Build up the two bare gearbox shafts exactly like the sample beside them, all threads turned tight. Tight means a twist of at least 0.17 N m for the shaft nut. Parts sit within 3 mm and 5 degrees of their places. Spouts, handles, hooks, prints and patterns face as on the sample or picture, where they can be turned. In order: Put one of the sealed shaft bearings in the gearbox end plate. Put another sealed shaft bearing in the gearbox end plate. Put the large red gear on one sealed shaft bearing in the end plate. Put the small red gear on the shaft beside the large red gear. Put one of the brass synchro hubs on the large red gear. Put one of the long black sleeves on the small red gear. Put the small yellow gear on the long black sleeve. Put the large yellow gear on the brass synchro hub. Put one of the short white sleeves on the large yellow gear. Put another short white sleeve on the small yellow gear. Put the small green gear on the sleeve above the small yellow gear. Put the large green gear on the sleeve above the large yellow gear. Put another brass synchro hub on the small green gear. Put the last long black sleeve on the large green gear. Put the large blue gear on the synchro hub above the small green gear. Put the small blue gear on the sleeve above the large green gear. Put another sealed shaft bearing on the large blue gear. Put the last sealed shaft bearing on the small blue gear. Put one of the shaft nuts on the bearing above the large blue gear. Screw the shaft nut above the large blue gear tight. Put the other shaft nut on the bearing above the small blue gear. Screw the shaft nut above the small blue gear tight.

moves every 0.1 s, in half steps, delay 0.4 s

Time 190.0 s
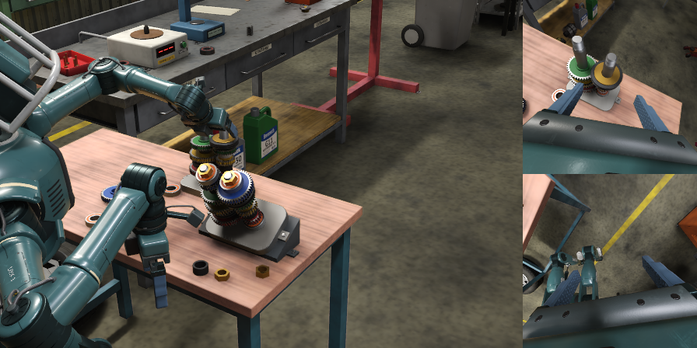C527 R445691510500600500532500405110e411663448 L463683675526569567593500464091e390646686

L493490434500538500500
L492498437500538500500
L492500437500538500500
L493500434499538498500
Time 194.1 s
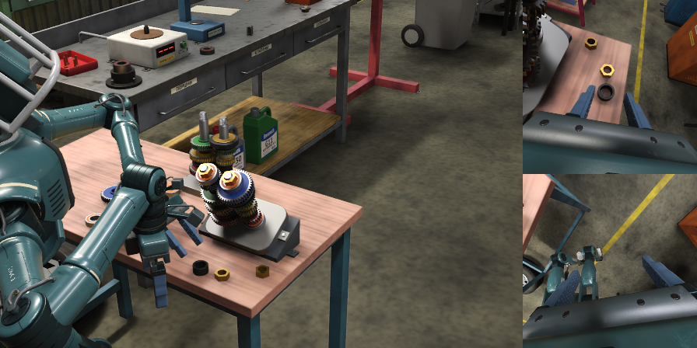C527 R445691510500600500532500405110e411664448 L452729597561570463448500414052e392676687

L512538496
L506528498
L502520499e503506495
Le503498497
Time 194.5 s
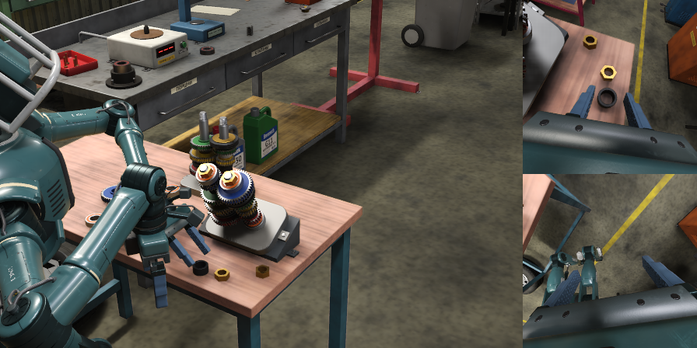C527 R445691510500600500532500405110e411664448 L457736595561569462448499415052e394680684

hold
L500500500
L500500500500500500480
hold
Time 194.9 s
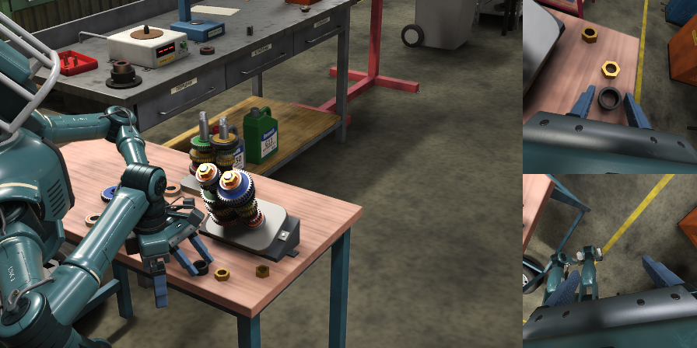C527 R445691510500600500532500405110e411663448 L458742595561569462448499415052e395684683

hold
hold
hold
hold
L500500500500500500491
